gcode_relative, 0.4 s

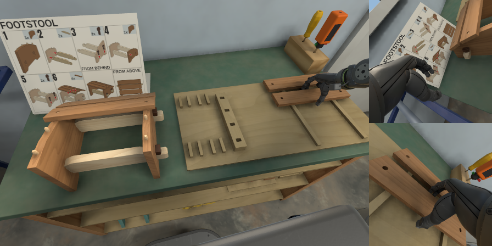R 499 -589 784, 0 0 -100, 100 -6 0, 68, tips 13 -1 105, 20 80 106, 5 80 105, -9 34 55, -18 33 50. L 559 416 950, 0 0 -100, -71 71 0, 42, tips 12 -12 104, 20 -67 105, 6 -67 105, -8 -34 55, -18 -33 50. Base. Head -13 53. Camera 137 -28 1269, 57 -13 -81, -22 -97 -1

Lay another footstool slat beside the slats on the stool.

T1 G91 G1 X-0.2 Y0.1 Z-1.3 A0.0 B0.0 C0.0 S60.1
T1 M100 (thumb) 0.0 3.9 0.0
T1 M100 (index) 0.0 -2.4 0.0
T1 M100 (middle) 0.1 -5.5 0.1
T2 G91 G1 X0.0 Y0.0 Z0.0 A0.0 B0.0 C0.0 S42.6
